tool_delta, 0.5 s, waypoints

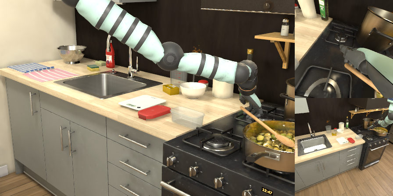R 375 514 1409, -35 93 13, 82 24 52, 0, tips 64 96 79, 24 80 105, 5 84 112, -14 79 106, -33 68 91. Base. Camera 1530, 0 30 96, 100 0 0

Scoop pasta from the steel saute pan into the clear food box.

R500495533500500500500t500500500i500500500m500500500r500500500l500501500 B500500500
